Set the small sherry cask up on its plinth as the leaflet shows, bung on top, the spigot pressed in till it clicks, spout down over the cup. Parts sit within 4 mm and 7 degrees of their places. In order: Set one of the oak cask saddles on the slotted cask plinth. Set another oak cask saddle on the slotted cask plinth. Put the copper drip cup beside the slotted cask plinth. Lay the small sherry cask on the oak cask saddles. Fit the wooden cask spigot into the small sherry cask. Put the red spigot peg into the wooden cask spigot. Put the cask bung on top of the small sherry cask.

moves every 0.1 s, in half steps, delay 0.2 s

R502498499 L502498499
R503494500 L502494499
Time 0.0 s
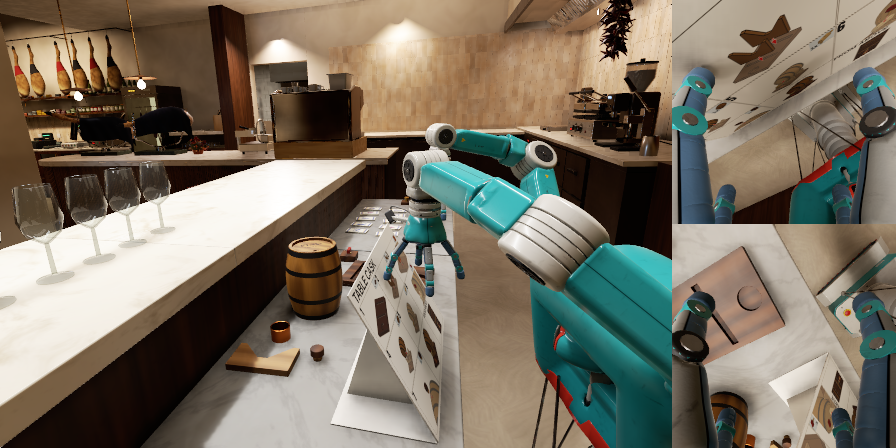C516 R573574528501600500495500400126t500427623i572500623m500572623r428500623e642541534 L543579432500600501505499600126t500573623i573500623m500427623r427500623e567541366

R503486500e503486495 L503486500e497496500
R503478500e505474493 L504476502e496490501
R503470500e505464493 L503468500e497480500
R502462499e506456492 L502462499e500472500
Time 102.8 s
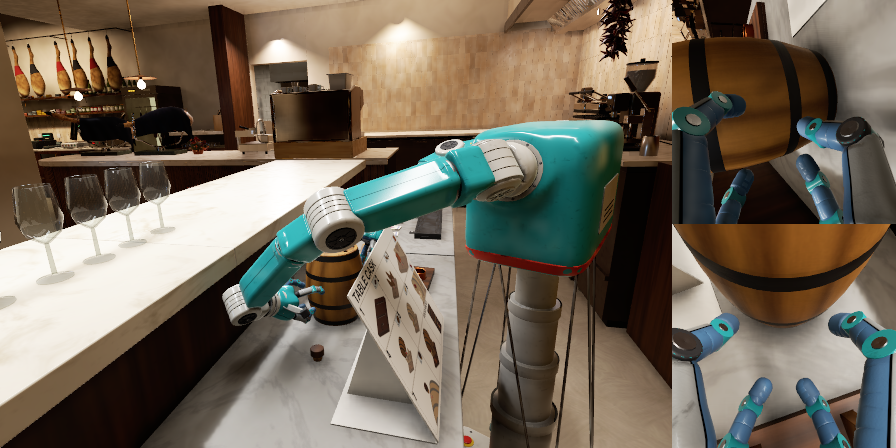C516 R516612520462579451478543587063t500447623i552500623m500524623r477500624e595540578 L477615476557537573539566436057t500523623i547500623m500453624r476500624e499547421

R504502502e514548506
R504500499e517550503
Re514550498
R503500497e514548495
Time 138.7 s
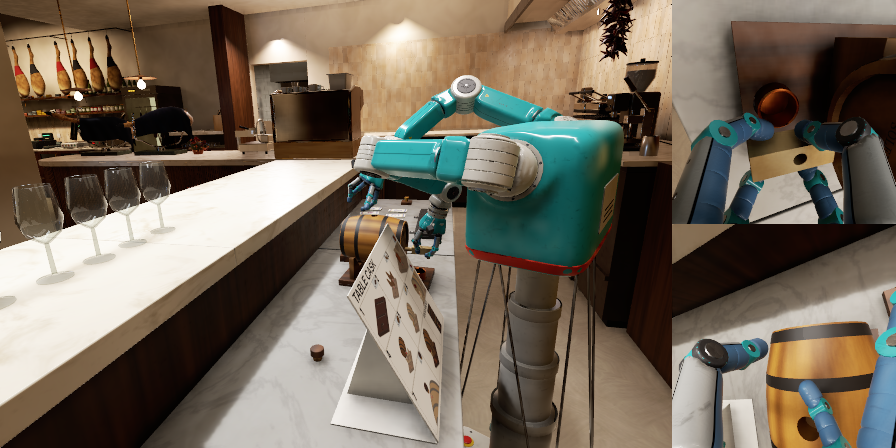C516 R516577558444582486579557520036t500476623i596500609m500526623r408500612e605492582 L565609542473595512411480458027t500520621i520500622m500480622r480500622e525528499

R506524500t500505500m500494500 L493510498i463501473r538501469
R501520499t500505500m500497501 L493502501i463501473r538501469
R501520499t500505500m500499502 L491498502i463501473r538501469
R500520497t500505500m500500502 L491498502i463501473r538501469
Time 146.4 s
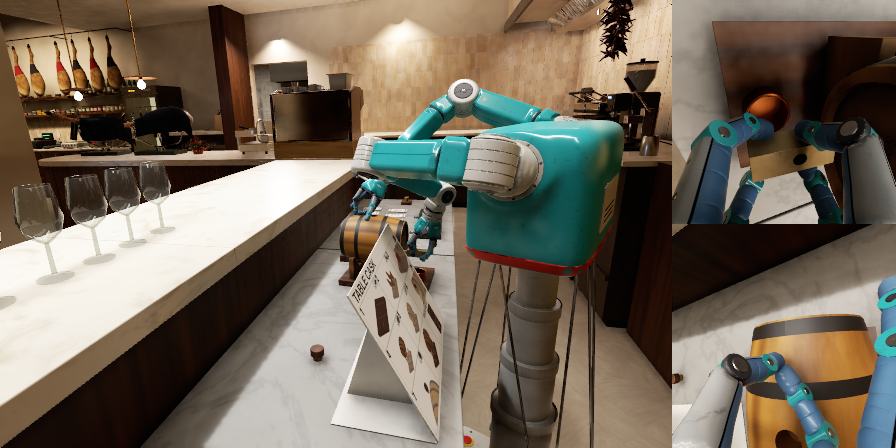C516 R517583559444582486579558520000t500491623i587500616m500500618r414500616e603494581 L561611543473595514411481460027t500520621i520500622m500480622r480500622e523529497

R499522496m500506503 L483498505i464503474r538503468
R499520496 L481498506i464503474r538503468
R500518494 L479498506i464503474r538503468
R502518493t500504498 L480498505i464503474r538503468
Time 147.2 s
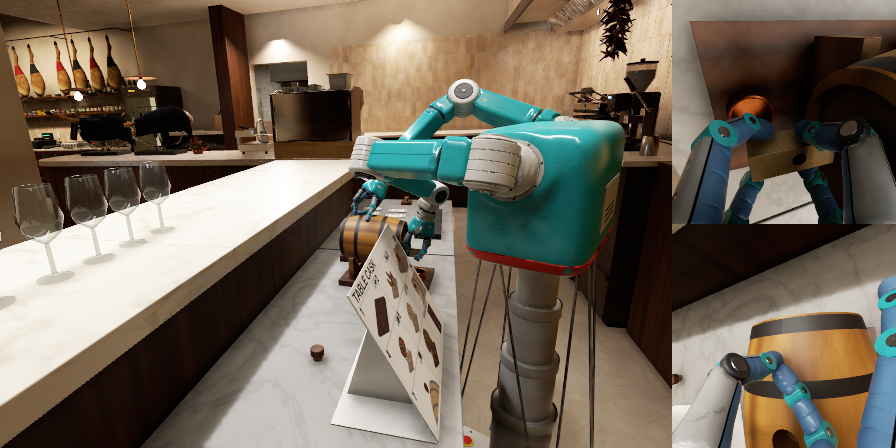C516 R517584559443581486579558520000t500489624i587500616m500496616r414500616e603494580 L556611545475596514410482460027t500520621i520500622m500480622r480500622e520529495

Li463503474r538503469
R505518490 L489496502i463503473r538503468
R500520494 L497496500i463503473r538503468
R496518496 L504496496i464503474r538503469
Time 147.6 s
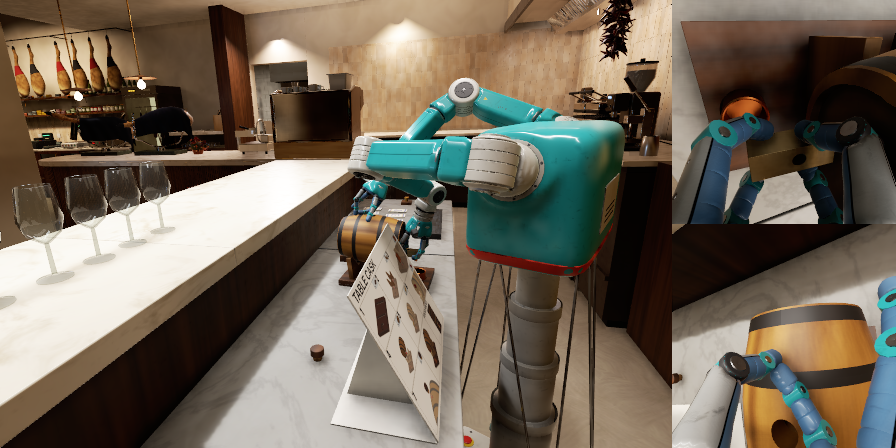C516 R518583559443581486579558520000t500488624i587500616m500495615r414500616e603494580 L555611545475596514410482460027t500520621i520500622m500480622r480500622e520529495

R494518497 L513496493i464503474r538503468
R493520498 L514496492i464503474r538503468
R493520498t500506497 L512496495i464503474r538503468
Rm500509506 Li464503474r539503468
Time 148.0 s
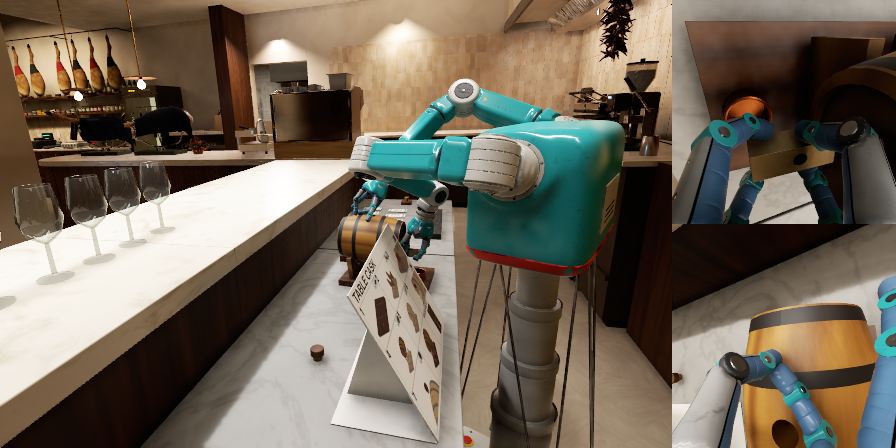C516 R517583559444582486579558520000t500488624i587500616m500496615r414500616e603495581 L557611545473595514411481459027t500520621i520500622m500480622r480500622e521529496

R496518496 Li464503474r538503468
Li464503474r538503468
Li464503474r538503468
Li464503474r538503468
L497498500i464503474r538503468
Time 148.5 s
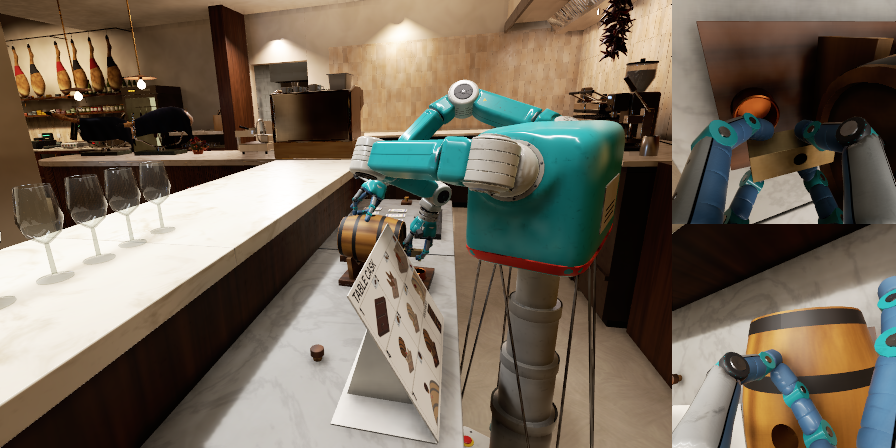C516 R517584559444582486579558520000t500488624i587500616m500496615r414500616e603495581 L558611544474595514411481459027t500520621i520500622m500480622r480500622e521529496

R500518494 L493498501i464503474r539503468
R502518493m500508505 L487498504i464503474r538503468
R505518493 L479496506i464503474r538503468
R507518490 L479496506i464503474r538503468
R507518490t500507497 L480496505i464503474r539503468
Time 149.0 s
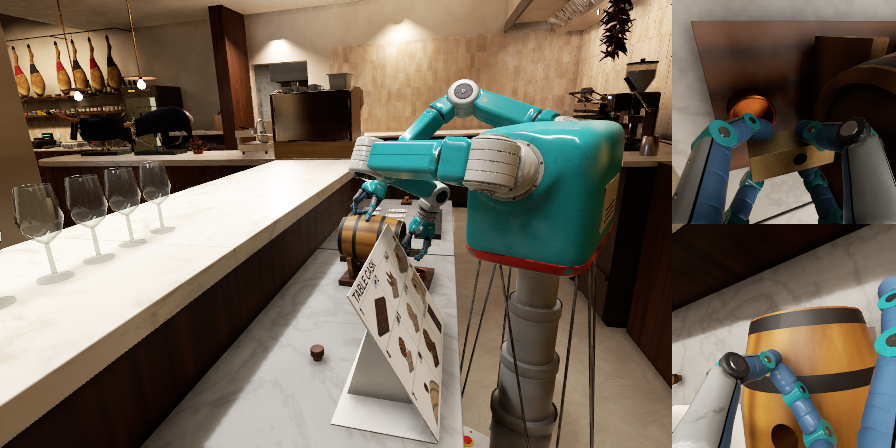C516 R517584559444582486579558520000t500488624i587500616m500495615r414500616e603494580 L556611545474595514410482459027t500520621i520500622m500480622r480500622e521529495

R509516489 L480496505i464503474r538503468
R510516488m500510506 L479496506i464503474r538503468
L479496506501498504500i464503474r538503468
Li463503474r538503468
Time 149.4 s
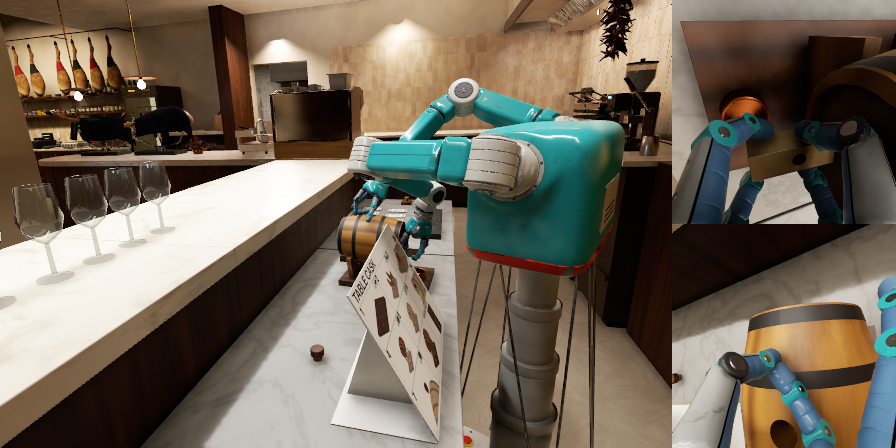C516 R518584559443581486579558520000t500488625i587500616m500494615r414500616e603494580 L555612546475596514410482460027t500520621i520500622m500480622r480500622e520529495

R503518492 L486494502i462500471r537500471
R497518494 L496494498
R494518497m500510506 L506494495
R492518497 L514496492
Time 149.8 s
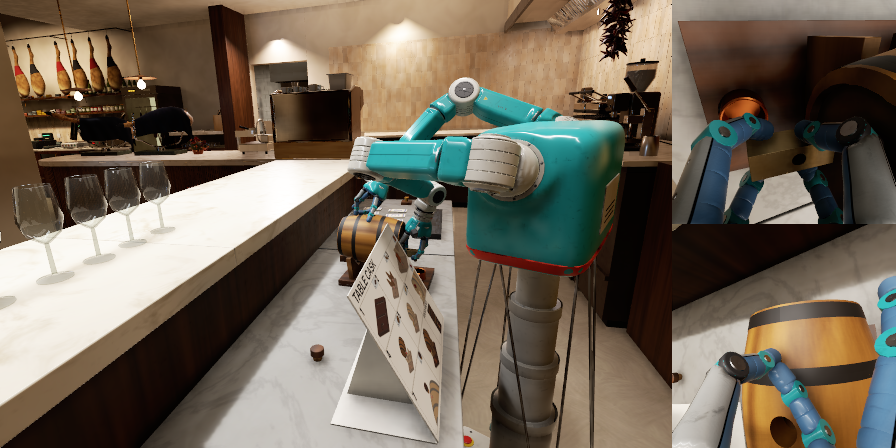C516 R518584559444581486579558520000t500487625i587500616m500494615r414500616e603494580 L555611545473595514410481460027t500520621i520500622m500480622r480500622e520529495

R490518498 L519498491
L516496494
L510496493
R496514496
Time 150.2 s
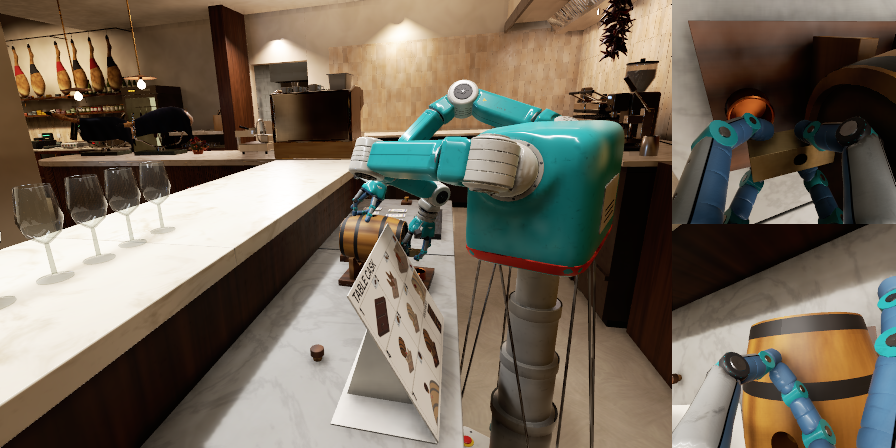C516 R517584559444582486579558520000t500488625i587500616m500495615r414500616e603495581 L557611545473595514411480459027t500520621i520500622m500480622r480500622e521529496

R497514497 L507498496
hold
hold
R500504497t500506497i501500500m500510506r499500500
R501494499t500498498i504500497m500518507r495500497
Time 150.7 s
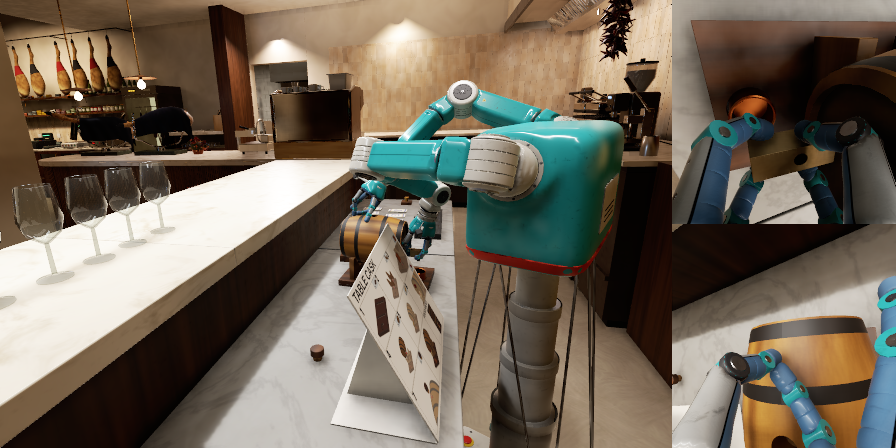C516 R517584559444582486579558520000t500488625i587500616m500495615r414500616e603495581 L557611545473595514411480459027t500520621i520500622m500480622r480500622e521529496

R501486501t500490499i507500495m500526508r492500494 L503494497
R503480500t500487499i508500494m500527506r492500494 L500490497
R504470499i506500495m500524505 L500488497
R503464497t500496500m500519503 L501486499
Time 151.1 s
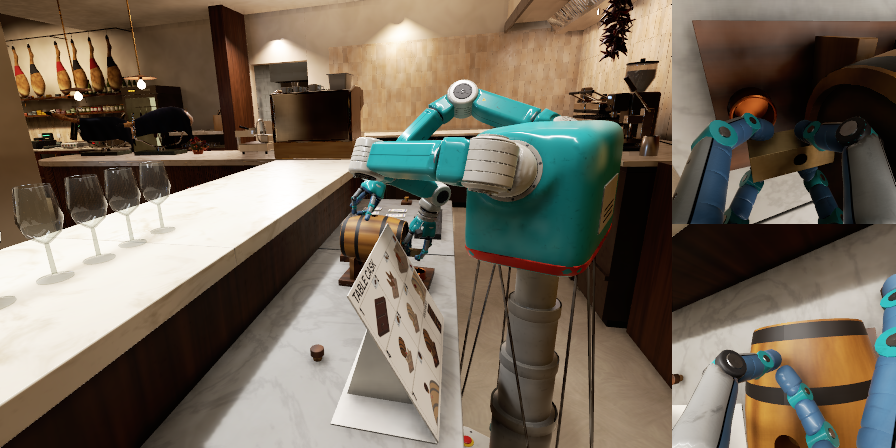C516 R517581560444582486579557520017t500480623i593500611m500511620r407500611e604494582 L558611544473595514411481460027t500520621i520500622m500480622r480500622e521529496

R501472499r499500499 L501488499
R503488497t500501500m500501500
Ri502500498m500496500 L501498499
Ri502500498m500494500 L501502499
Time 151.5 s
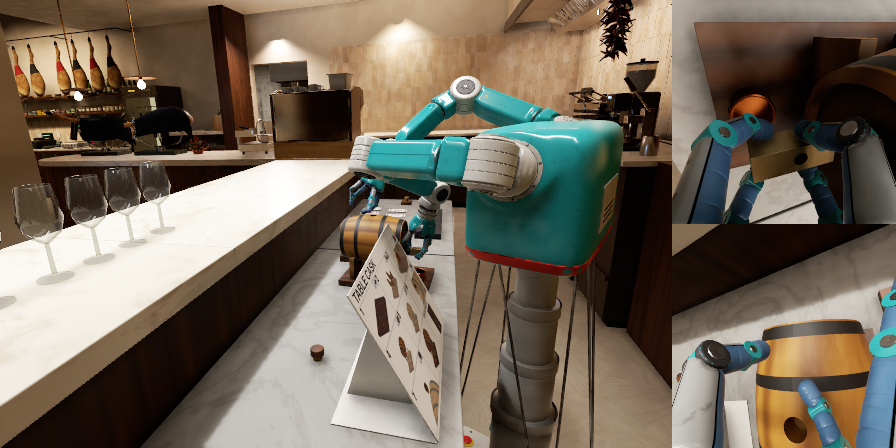C516 R517577560444582486579557520039t500476623i593500611m500528623r404500609e606492582 L557610544474595514410481460027t500520621i520500622m500480622r480500622e521528496

Rt500501500i502500498 L501504499
Ri502500498 L501502499
Rt500501500i504500496
Rm500499500
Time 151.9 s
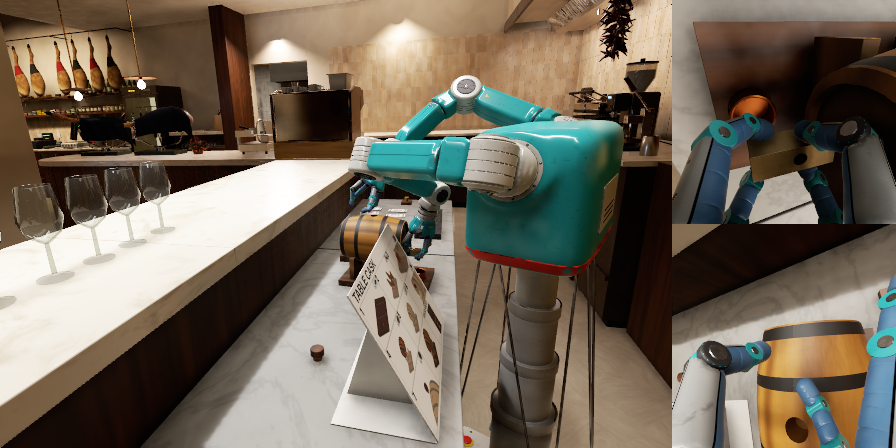C516 R517577560444582486579557520032t500477623i592500612m500523623r404500608e606492582 L557611545473595514411481460027t500520621i520500622m500480622r480500622e521529496

hold
hold
R500482497503502497500 Lt500486493i479500489m500521489r522500488
R500468497507506496500 L501498499t500501500i499500500m500501500r501500500
R500460494513508496500 Lt500501500i501500500m500499500r499500500
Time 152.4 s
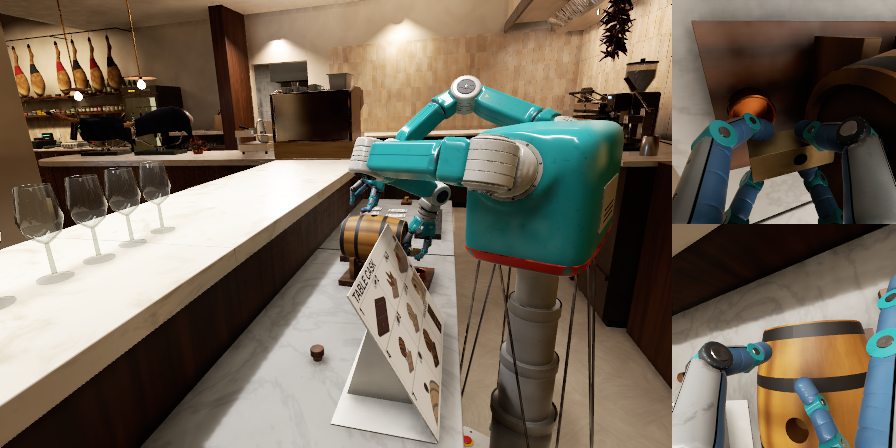C516 R517576560445582487580557520030t500478623i592500612m500522623r404500608e606491582 L557611545473595514411481459028t500521621i520500622m500479622r480500622e521529496

R502462493514508495500 L501494499t500502500i502500500m500498500r498500500
R502476496 L506488497t500503500i503500500m500497500r497500500
L513476496t500505500i506500500m500495500r494500500e503480503
L526458493501500499500t500506501i507500500m500495500r494500500
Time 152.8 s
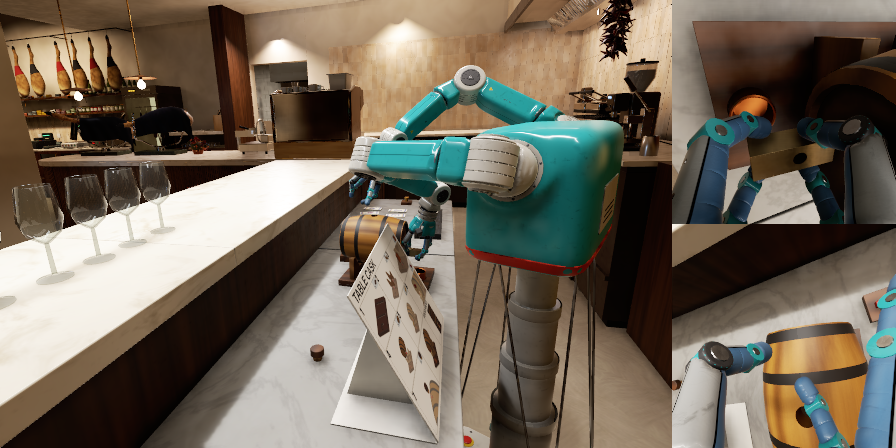C516 R517569559447585496582553521030t500478623i592500612m500522623r404500608e605484575 L558610544473595514411481459035t500524622i523500623m500475623r476500623e521529496

L536438489503502494500t500503501i505500500
L542420483503504489500t500502501r498500500
R501496499 L540408485505506485500
L527400491506506483500
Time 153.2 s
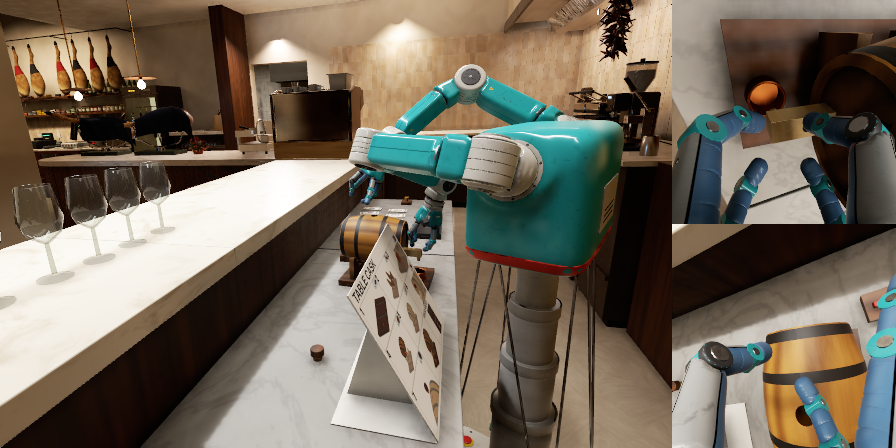C516 R517569560447585496583553521030t500478623i592500612m500522623r404500608e605484575 L565598542478596516409486460045t500529623i529500623m500471623r470500623e521521496

L511400500508506485500
L493420507512504495500
L477448510513500505500
L471482507514498512500
